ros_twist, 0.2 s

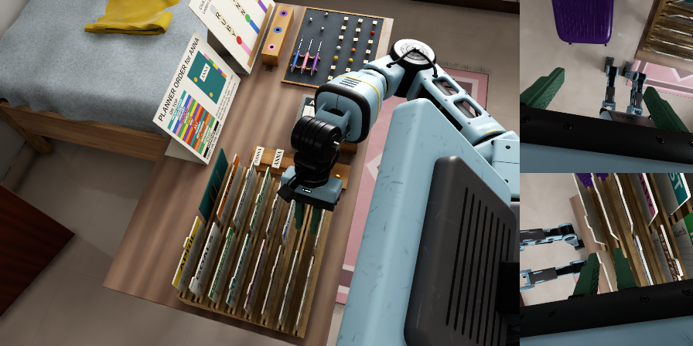R 417 -139 183, -5 49 -87, 99 -11 -12, 22. L 370 224 389, 0 0 -100, 0 -100 0, 110. Base. Camera 356 151 1036, 20 -40 -89, -95 -29 -9

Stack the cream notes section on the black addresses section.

right_twist: {linear: {x: 0.027, y: 0.178, z: -0.020}, angular: {x: -0.32, y: -0.34, z: 0.45}}
right_gripper: {position: 0.022}
left_twist: {linear: {x: 0.000, y: 0.000, z: 0.000}, angular: {x: 0.00, y: 0.00, z: 0.00}}
left_gripper: {position: 0.110}
cmd_vel: {linear: {x: 0.000, y: 0.000}, angular: {z: 0.00}}
